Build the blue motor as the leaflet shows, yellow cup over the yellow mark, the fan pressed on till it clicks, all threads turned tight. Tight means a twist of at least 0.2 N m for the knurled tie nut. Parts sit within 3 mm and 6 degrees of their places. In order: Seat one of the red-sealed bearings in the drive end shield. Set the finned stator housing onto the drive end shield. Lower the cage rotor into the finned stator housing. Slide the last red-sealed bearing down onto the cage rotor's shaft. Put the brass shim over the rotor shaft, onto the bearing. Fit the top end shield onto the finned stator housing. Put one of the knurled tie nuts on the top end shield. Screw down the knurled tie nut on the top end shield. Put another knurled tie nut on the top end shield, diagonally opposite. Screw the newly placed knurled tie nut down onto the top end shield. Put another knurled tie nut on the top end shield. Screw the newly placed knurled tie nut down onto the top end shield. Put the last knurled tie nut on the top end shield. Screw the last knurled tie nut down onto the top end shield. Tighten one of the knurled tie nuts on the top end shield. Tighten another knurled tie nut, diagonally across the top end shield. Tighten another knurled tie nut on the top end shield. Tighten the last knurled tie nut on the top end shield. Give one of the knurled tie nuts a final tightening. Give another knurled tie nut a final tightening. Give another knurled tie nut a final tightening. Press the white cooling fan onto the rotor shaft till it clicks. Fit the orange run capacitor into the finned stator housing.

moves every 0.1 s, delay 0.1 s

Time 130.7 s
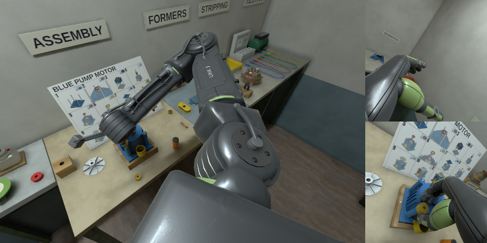C545 R446614339496600506447493585025t514527625i524567625m506567625r490543556l478542550e518544361 L372504197425516564565529570096t515512623i521394624m504394625r487393622l472396602e444524114 E435545

R501499500500456501500t501499499i500501500r500499502l500499501
R500499500499459500500i500501500
R500499500499463500500t501499500
R500499501499466500500r500500502l501500501
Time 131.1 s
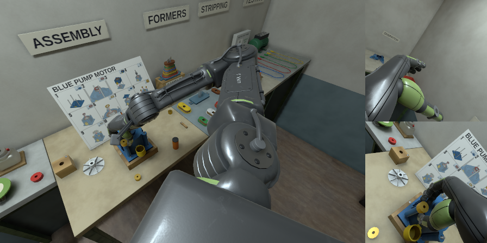C545 R445614339493600503406493533025t514527624i524567625m506567625r490543557l478541551e541551358 L372504197425516563565529570096t515512623i521394624m504394625r487393622l472396602e444524114 E435545

R499498502499468499500r500498503l501500501
R499498502500468499500m500501500l500500501
R499499501501467498500r500499502l500499502
R499499500501467497500r500500502
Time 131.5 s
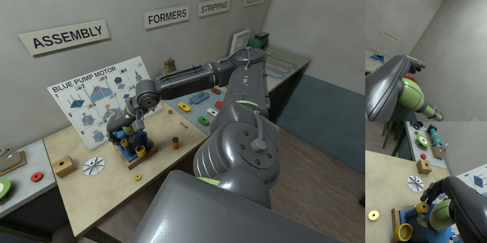C545 R445613339494600500401494484025t514526624i524567625m506567625r490541560l478541552e545552357 L372504197424516563565529570096t515512623i521394624m504394625r487393622l472396602e444524114 E435545

R499499499501466497500
R500499499501461498500l501500502e474499507 Le500500500
R500499499500456499500r500500501
R500500498500452499500
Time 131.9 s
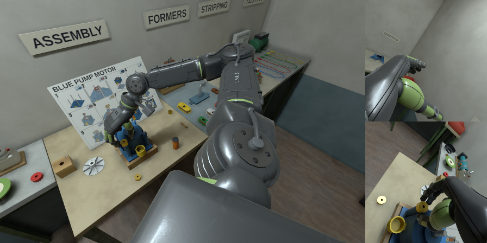C545 R445613340498600501422499437026t514526624i524567625m506567625r490541562l478540554e536550360 L372504197424517563565529570096t515512623i521394624m504394625r487393622l472396602e444524114 E435545

R499498499500447500500l500500502
R500499499500444500500r500500501e449498502
R500499499500442500500r500500502
R500499499500443500500l500500501e449497495
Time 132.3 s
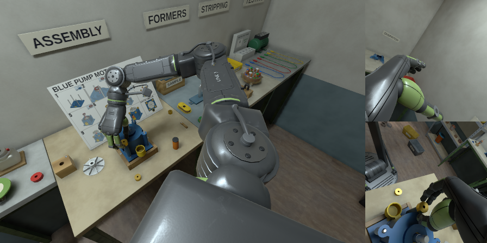C545 R445613339498600500489500401026t514526625i524567625m506567625r490541563l478540557e517550361 L372504197424517563565529570096t515512623i521394624m504394625r487393622l472396602e444524114 E435545

R501500499501442500500i500500501r500500502l500500501e452491491
R502499500500442500500l500500501
R502498500499443498500r500499501l500500501e460495488
R500498500499456497500
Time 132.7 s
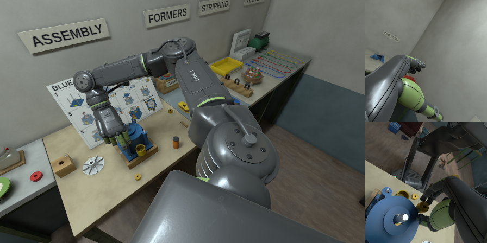C545 R445612338498600498568500427026t514526625i524567626m506567625r490541565l478540558e497546358 L372503197425517563565529570096t515512623i521394624m504394625r487393622l472396602e445523114 E435545

R500500501500479498500r500500501
Rl501500501
hold
hold
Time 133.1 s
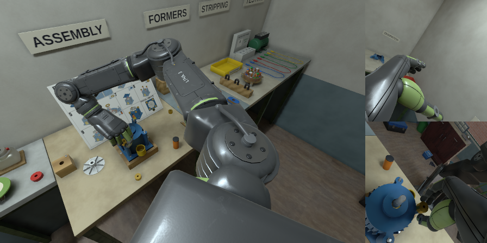C545 R445613338501600497591498459026t514526625i524567626m506567625r490540566l478540559e490546355 L372503197424517563565529570096t515512623i521394624m504394625r487393622l472396602e445524114 E435545

R501499500500500500500l500499501
Rt501506500i500494500m500496501
R501499500500503500500
R502499500501507501500m500495500
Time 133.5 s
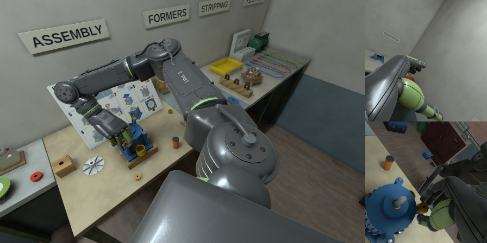C545 R445613338501600497591497459024t515527625i524566626m506567625r490541566l479539560e489546355 L373503197424517563565529570096t515512623i521394624m504394625r487393622l472396602e445524114 E435545

R501499500501513501500t501509498i499493498m500496498l500500499
R501499500501520502500t503527489i497485494m500488494r500500497l500500498
R502500501501535502500t504534484i497481492m499485492l501500497e522500507
R502499500501548502500t504525490i497485495m499489495
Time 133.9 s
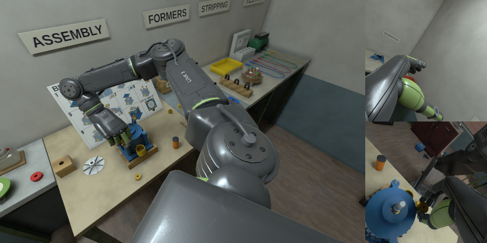C545 R445613339499600498578500437016t514532624i524563626m506563625r490541565l479539559e496546357 L372503197424517563565529570096t515512623i521394624m504394625r487393622l472396602e445524114 E435545

R501499500501554501500t505524491i498486495r500500497l501501497
R501499500501555501500i497486495e544501508
R501499500500555500500t505523491i497486495m500490496r500500497l501500498
R500499500500555500500t505525490r500500497l500500498
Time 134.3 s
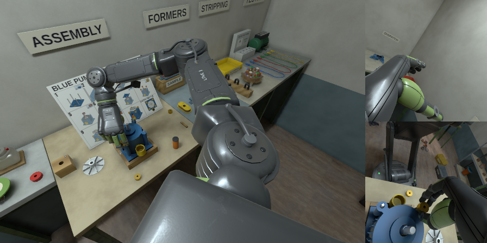C545 R445613339498600500519500402015t513532624i525562626m505563624r490541562l479540556e509548360 L373503197425516563565529570096t515512623i521394624m504394625r487393622l472396602e444524114 E435545

R501499500500555501500t506526489i497485494m500489495l500500498
R501499500501554501500t505523491i497486495m501491496r499500497l500500498
R500499500499549501500t505525490i497485495m500490496l500501498
R500499500499544502500t505528488i497483494m500488495r500501498
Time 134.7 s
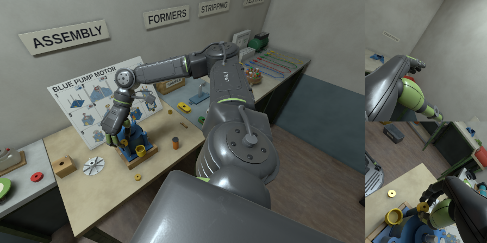C545 R445613339498600501441499419015t514532624i524563626m505563624r490540559l479540553e530550361 L372504197425516563565529570096t515512623i521394624m504394625r487393622l472396602e444524114 E435545

R501499500499540503500t504525490i497485495m500490496
R501499500499537503500t504522492i497486495m500492497r500501499l500501499
R500500500499534503500t504519493i497487495r499501499
R500500500499533503500m500492497l500501499
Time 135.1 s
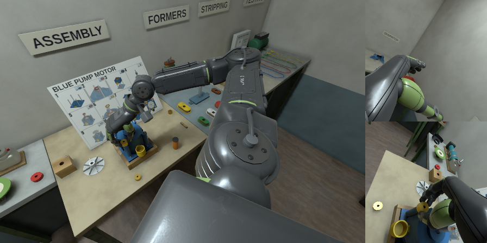C545 R445613339495600499406495467016t515532624i524563626m506563625r490541557l479541552e543552358 L372504197424516563565529570096t515512623i521394624m504394625r487393622l472396602e444524114 E435545

R500500500500532502500t504521492r500501499
R500500500500533501500t504522492i498486495r500501499
R500499500500533501500t504524491i497485495m500490496
R500499500501536501500t504527489i497483494m499488495
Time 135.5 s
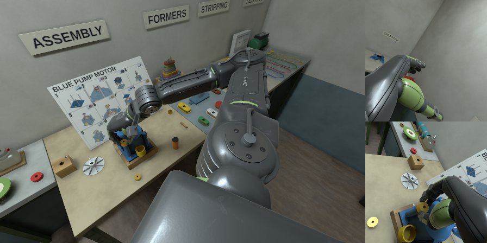C545 R446614339492600501403492521016t515532624i525563625m506563625r490542556l478542551e544553358 L372504197424516563565529570096t515512623i521394624m504394625r487393622l472396602e444524114 E435545

R499499500501542501500t505531487i496481493m499486494r500501500e461493510 Le500500500
R499499500500546501500t505527489i497483494m500489495
R499499501500551500500t506530487i497482493m500487494
R499499501500554500500t506532485i497481492e424493501
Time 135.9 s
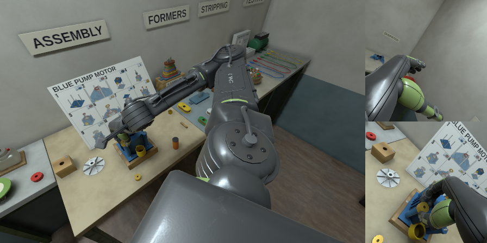C545 R446614339494600505433492574015t514532624i524563625m506562625r490543556l478542551e522550361 L372504197424516563565529570096t515512623i521394624m504394625r487393622l472396602e444524114 E435545

R498499501501556500500
R499499501500556499500t506531486i496482493e435499489
R499500501500556499500t506530487i496483494m500488494e444488486
R500499501500551499500t507529488i496484494e454479484
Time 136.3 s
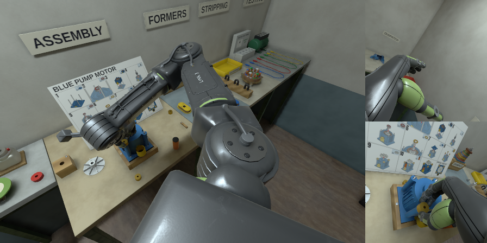C545 R445614338499600507499493600015t514532624i525562625m506562625r490543556l478542551e501550359 L372504197424517563565529570096t515512623i521394624m504394625r487393622l472396602e445524114 E435545

R500499501500531500500t506527489m500489495
R501499501500512500500t506526489i497485494m500489495
Rt506524491i498485495m500490496
hold
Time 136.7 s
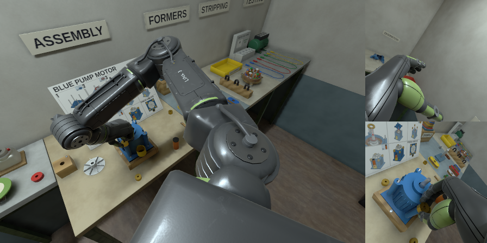C545 R445614338503600506545493589015t514532624i524562625m506563625r490543556l478542551e489545355 L372504197424517563565529570096t515512623i521394624m504394625r487393622l472396602e445524114 E435545

R501499501499499500500t504517494i498490496m500493497
R501499501499497500500t501505499i499497499m500498499
R501499501500490500500t500499500i499502500m500501500
R501499501500470500500t500497500i499504500m500503500e517493505
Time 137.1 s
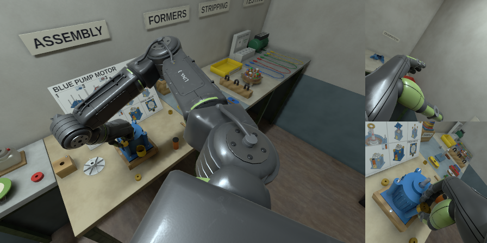C545 R445614338503600506544494590017t514531624i524563625m506563625r490543556l478542551e489545355 L372504197425517563565529570096t515512623i521394624m504394625r487393622l472396602e444524114 E435545

R502500501499452500500t500497500i499504500m500504500
R503500500499444500500i500503500e548495511
R503500499500443500500m500501500e564506513
R503500500500443500500
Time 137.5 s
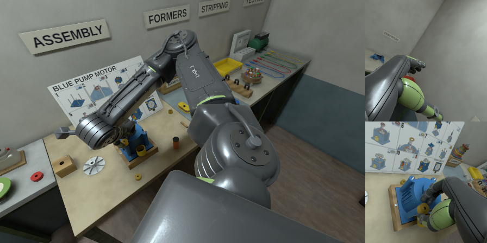C545 R445614339498600507485493599025t514527624i523567626m506567625r490543556l478542551e503542359 L373504197425516563565529570096t515512623i521394624m504394625r487393622l472396602e445524114 E435545

R503500501500446500500t500499500r500499502l500499501
R502498501500451501500t501499500r500497504l501497503
R501499500500456501500r500497504l501498505
R501500500499459500500t501500500r500499505l500500504
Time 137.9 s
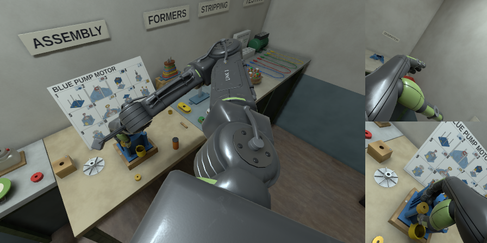C545 R445614338494600505419492558026t514526624i524567626m506567625r490542558l478540552e533549360 L372504197425516563565529570096t515512623i521394624m504394625r487393622l472396602e444524114 E435545

R500499501499463499500r500500503l500500503
R499498502499467499500r500500502
R499499502499469499500r500500502l500500502
R499499501500468499500r500500502
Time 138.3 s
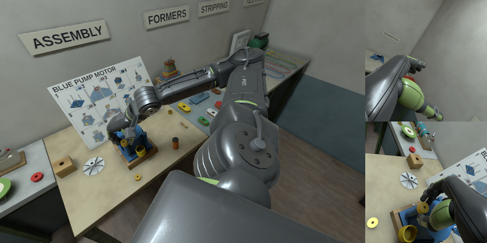C545 R445614339493600501400493505026t515526624i524567626m506567625r490540562l478539556e545552357 L372504197424516563565529570096t515512623i521394624m504394625r487393622l472396602e444524114 E435545

R499499501500467498500r500500502l500500502
R500499500501466497500r500500502
R500499499501465498500r500500502
R499498499501460499500l501500501e473500507 Le500500501
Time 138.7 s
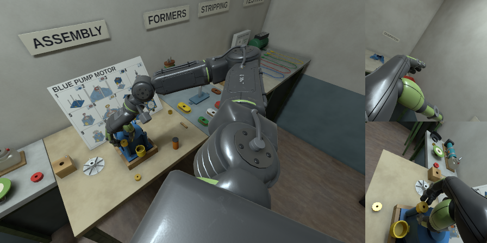C545 R445614339496600500409497459026t515526624i524567626m506567625r490540565l478539558e541551358 L372504197424516563565529570096t515512623i521394624m504394625r487393622l472396602e444524114 E435545

R499499499501456499500
R500500498500450499500
R500499499500446500500
R500499499500444500500e448497501
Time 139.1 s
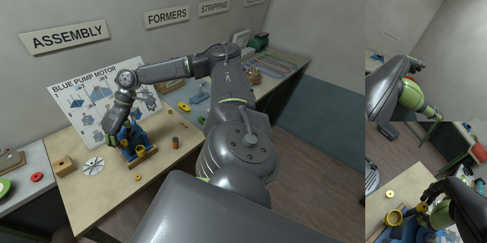C545 R445613339498600500453499412026t515526624i524567626m506567625r490540566l479539559e526550361 L372504197424517563565529570096t515512623i521394624m504394625r487393622l472396602e444524114 E435545

R500499499501443500500
R500499499501442500500
R501499499501443500500e452492491
R501499500500442499500
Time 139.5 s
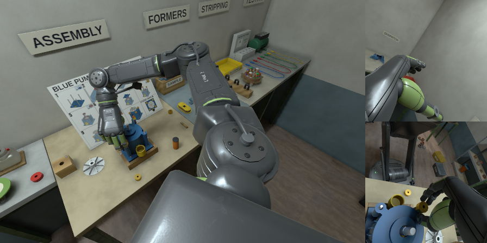C545 R444613339497600499535500406026t515526624i524567626m506567625r490540566l479539559e505550360 L372504197424517563565529570096t515512623i521394624m504394625r487393622l472396602e445524114 E435545

R501499501499443497500e461495488
R501500500499460497500
R500499500500483498500
hold
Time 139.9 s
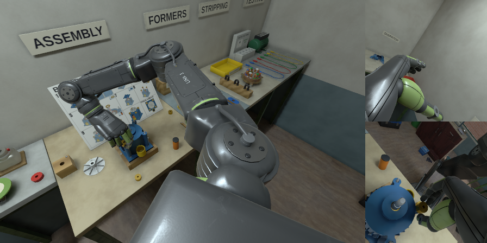C545 R445614338501600497590498456026t515526624i524567626m506567625r490540566l479539559e490548356 L373504197424516563565529570096t515512623i521394624m504394625r487393622l472396602e445524114 E435545

hold
hold
hold
R501499500500503501500t500504500i500494500m500496500
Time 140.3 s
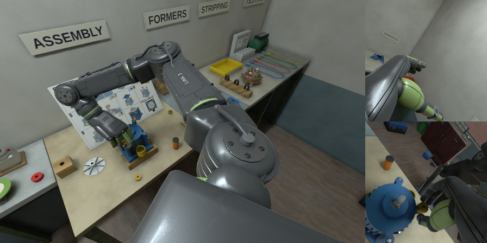C545 R445614338502600497591497460026t515526624i524567626m506567625r490540566l479539559e489548355 L373504197424517563565529570096t515512623i521394624m504394625r487393622l472396602e444525114 E435545

R501499500500507501500
R502499500501513501500t500504500m500496500
R502499501501520502500t500504500i500500499m500496500
R502500501501534502500t501509498i499493498m500496498e522500507
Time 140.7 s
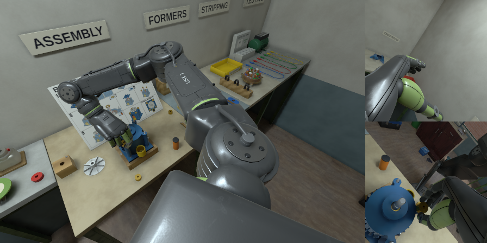C545 R445614338500600498585499447019t514529624i524564626m506564625r490540566l479539559e493548357 L373504197424517563565529570096t515512623i521394624m504394625r487393622l472396602e444525114 E435545

R501500500502548502500t504529488i497483494m499486493r500500497l500500498
R501499500501554501500t506539480i496477491m499481490e539501509
R501499500500555501500t506540478i496476490m499480489r500500497l501500497
R501499500500555501500t505533484i496480492m500484492r500500497
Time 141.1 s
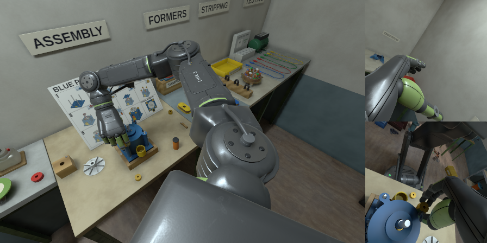C545 R445613339498600500529500404015t514532624i524562625m506562624r490540563l479539558e509548360 L372504197425517563565529570096t515512623i521394624m504394625r487393622l472396602e445524114 E435545

R501499500500555500500t505532485i495482493r500500497l501501498e550501502
R501499500500555500500t508530486i493485494m499485493r500500497l500500498
R501499500500554501500t508528488m499486494r500500497l500500498
R501499500500550501500t507524491i496486495m499488495l500500498
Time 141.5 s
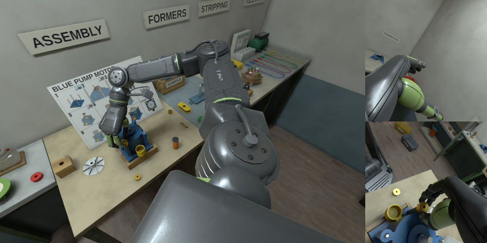C545 R445613339498600500459500409014t512533623i526561625m506563624r490540561l479540555e524549361 L372504197425516563565529570096t515512623i521394624m504394625r487393622l472396602e444524114 E435545

R501499500499544502500t506520493i496487496m500490496r500501497l500501498
R500499500499540502500t506517494i496488496m500491497l500501498
R501499499499536503500t505512496i497491497m501494498l500501498
R501500499499533503500t503511497m501495498r499501498
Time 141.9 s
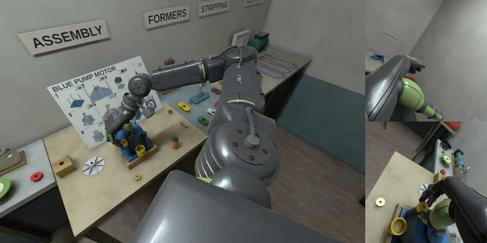C545 R445613339496600500410497456015t515532624i525563626m505562624r490541558l479541553e540552358 L372504197424516563565529570096t515512623i521394624m504394625r487393622l472396602e444524114 E435545

R501500499499533503500t502514496i497489497l500501499
R501500499499533502500t503520493i497486495m500491496r499501499
R501500499500533501500t504529488i496482493m500487494r500502500
R500500499501533501500t505532485i496480492m499485493
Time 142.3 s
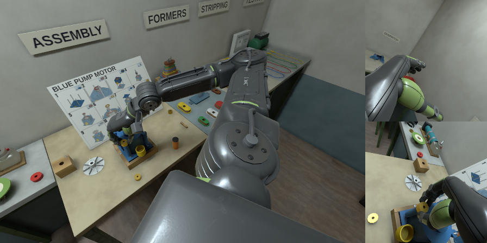C545 R445613339492600500401492508016t515532624i524563626m506562625r490542556l478542551e545553357 L372504197424516563565529570096t515512623i521394624m504394625r487393622l472396602e444524114 E435545

R500500499501536501500t505533484m499484492r500501500
R499499499500541501500i497479491e461494510
R499499500500547500500t504532485
R498499500500551500500t504531486m501485493e430491508 Le500500500
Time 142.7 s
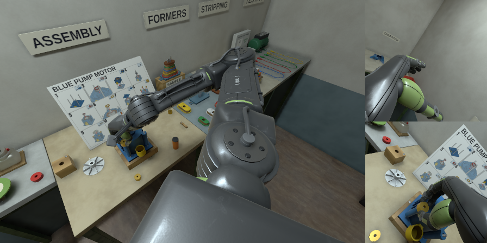C545 R445614338493600504416492554014t516533623i524563626m504562625r490543556l478542551e536552359 L372504197424516563565529570096t515512623i521394624m504394625r487393622l472396602e444524114 E435545

R498499500501554499500t504528488i495481493m501487494
R498499501501556499500t505525490i495484494m501489495
R498499501501557499500t505522492i496486495m501490496e434499490 Le500501500
R499500500500556498500t504520493i497487495m501492496e441487485
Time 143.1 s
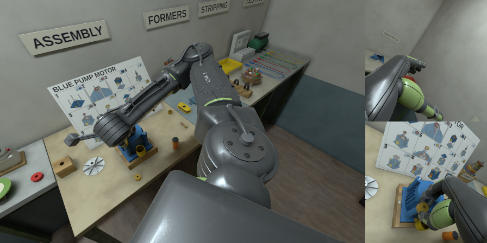C545 R445614338497600506489494599015t514532623i524562626m505562625r490543556l478542551e501550360 L372504197424516563565529570096t515512623i521394624m504394625r487393622l472396602e444524114 E435545

R499499501500551498500t504519494i498488496e453479484
R500499501501531499500t504518494m500492496
Rt505522492i497486495m500490496
Rt506525491i497485495m500488495
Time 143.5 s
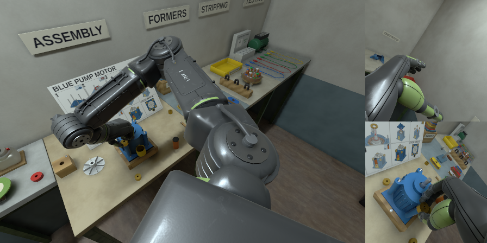C545 R445614338502600506544494589016t514531624i525562626m506563625r490543556l478542551e490545356 L372504197424517563565529570096t515512623i521394624m504394625r487393622l472396602e445524114 E435545

Rt506529487i496482493m500486493
Rt504523491i497487495m500489495e498497499
R500499501500497499500t501507498i499496499m500497499
R500499501500489499500t500498500i500501500m499502500e501489499
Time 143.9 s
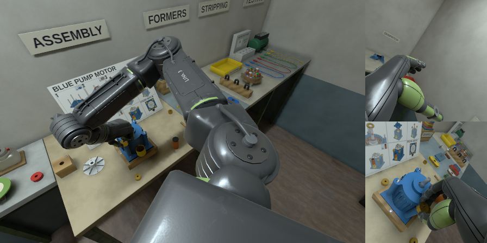C545 R445614338502600506545494589016t514531623i524562626m506562625r490543556l478542551e489544355 L372504197424516563565529570096t515512623i521394624m504394625r487393622l472396602e444524114 E435545

R501499501500470500500t500497500i500504500m500504500e514484503
R502499500499452500500t500497500
R503499500499444500500m500502500
R503500500500443500500e568515515
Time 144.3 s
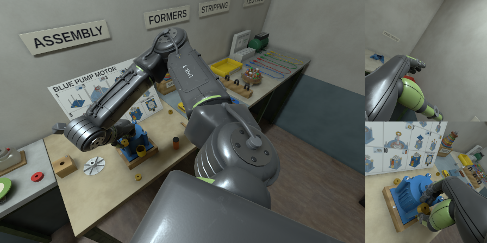C545 R445614338500600506505494600022t514528624i524565626m506566625r490543556l478542551e496540357 L372504197425517563565529570096t515512623i521394624m504394625r487393622l472396602e445524114 E435545

R503500500500442500500i500502500r500499501l500499501
R503499501500444500500r500498503l501498503
R502498502501450501500t501499501r500497504l501497503
R501499501500456501500r500499506l501499505
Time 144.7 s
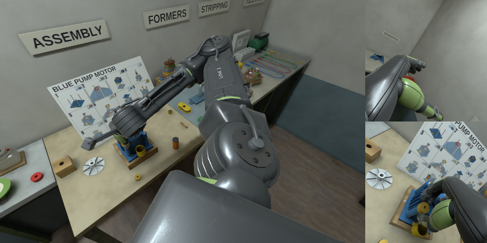C545 R445614338495600505428493569024t514527624i524567626m506567625r490542557l478541552e527547361 L372504197425516564565529570096t515512623i521394624m504394625r487393622l472396602e444524114 E435545

R500500501500460500500i499500500r500499505
R500499502499464500500l500499503
R500499502499468499500r500500502l500500502
R499498502499469499500r500500502l500500502
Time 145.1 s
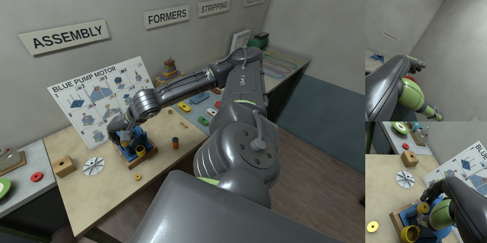C545 R445614339493600502402493516026t515526624i524568626m506567625r490540563l479539557e544552357 L372504197424516563565529570096t515512623i521394624m504394625r487393622l472396602e444524114 E435545

R499498501500468498500r500500502
R499499501501467498500
R499499500501466497500
R499499499501464498500
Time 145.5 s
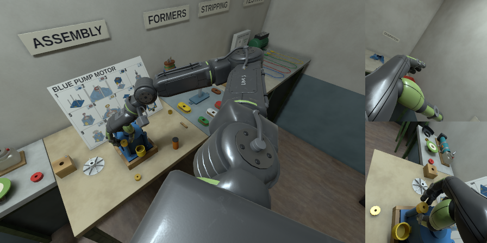C545 R445614339496600500407496463026t515526625i523568626m506567625r490540566l478539559e540550358 L372504197424516563565529570096t515512623i521394624m504394625r487393622l472396602e444524114 E435545

R500499499501459499500e473500507 Le500500500
R500499499501455499500
R500500498501450499500
R499499499501446500500l500500501
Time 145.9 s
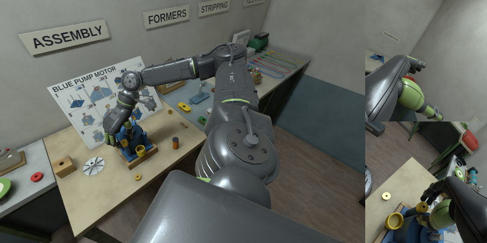C545 R445614339498600500439499421026t515526625i523568626m506567625r490540566l478539559e531550360 L372504197424517563565529570096t515512623i521394624m504394625r487393622l472396602e444524114 E435545

R500499499500443500500
R500499499500443500500e448497497
R501499499500442500500
R501499499501443500500e453492491
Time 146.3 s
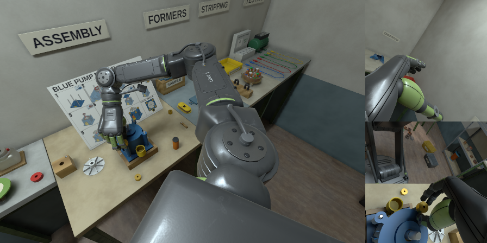C545 R444614339497600499517500401026t515526625i523568626m506567625r490540566l478539560e510550361 L372504197424517563565529570096t515512623i521394624m504394625r487393622l472396602e444524114 E435545

R501499500500443498500
R500499501499444497500e460494487
R501500500499462497500
R501499500500485499500
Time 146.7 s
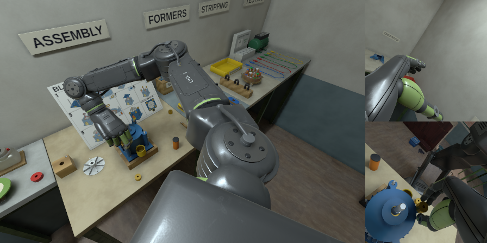C545 R444614338500600497585499448026t515526625i523568626m506567625r490540566l478539560e492547356 L373504197424517563565529570096t515512623i521394624m504394625r487393622l472396602e445524114 E435545

R502498501500497500500
hold
R501500500t500504500i500495500m500498501
R501500500501503500500t500505500i500494500m500496501
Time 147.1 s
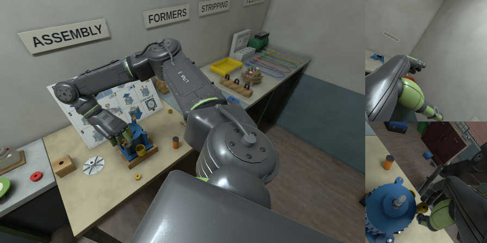C545 R445613338501600497592498460026t515526625i523568626m506567625r490540566l478539560e489546355 L373503197424516563565529570096t515512623i521394624m504394625r487393622l472396602e445524114 E435545

R501499500501506500500t500505500i500494500
R501499500500511501500t500505499i500496499m500498499
R501499500501518502500t502521493i498489496m500491495r500500498l501500498
R502499500501532502500t504533485i497482493m500485492r500500497
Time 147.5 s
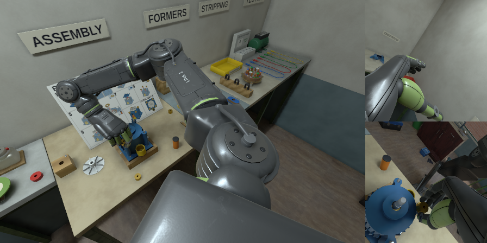C545 R445613338501600498587498452019t515530625i524564626m506564626r490540566l478539560e491547356 L372503197424517563565529570096t515512623i521394624m504394625r487393622l472396602e445524114 E435545

R502499500502546502500t504531486l501500497e530500509
R501499500501553502500t504530487m499486494r500500497l501500497
R501498500501555501500t505532485i497481493m499484493r500500497
R501498500500556500500l501500498e548500506
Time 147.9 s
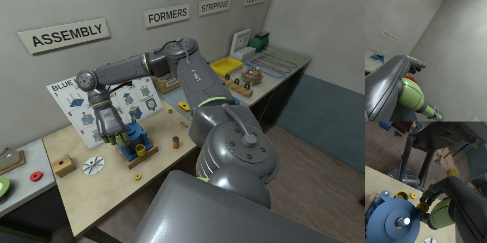C545 R445613339498600500534501406015t514532624i524563626m506563624r490540562l479539556e508548360 L373503197425517563565529570096t515512623i521394624m504394625r487393622l472396602e445523114 E435545

R501499500500555500500t505527489i497484494m500487495r500500497l500500498
R501499499500555501500l500500498
R501499499500555501500t504526489m500488495r500501497l500500498
R501499499499550501500t503520493i497487496m500491497l500501498
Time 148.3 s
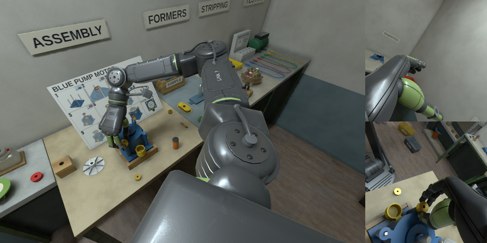C545 R445613339498600500453500412015t515532624i525563625m506562625r490540559l479539554e529550361 L372504197425517563565529570096t515512623i521394624m504394625r487393622l472396602e444524114 E435545

R501499500499545502500t502517495i498489497m500493498r500501498l500501498
R501499500499542502500t503518494m499493497
R501499499499537503500t502516495i498490497m499493497r499501499l500501499
R501500499499534503500t503515495m500494497
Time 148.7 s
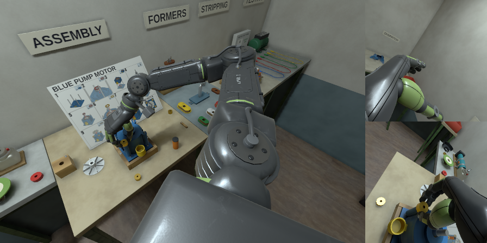C545 R445613339496600500412497453016t515531624i525563626m506563625r491541557l479540552e540552359 L372504197424516563565529570096t515512623i521394624m504394625r487393622l472396602e444524114 E435545

R501500499499533503500m500494498r499502499l500501499
R501499499499533502500t503519493i497489496m500492497
R500500499500532501500t504525490i497485494m500489495
R500500499501533501500t505531487i497482493m500485493
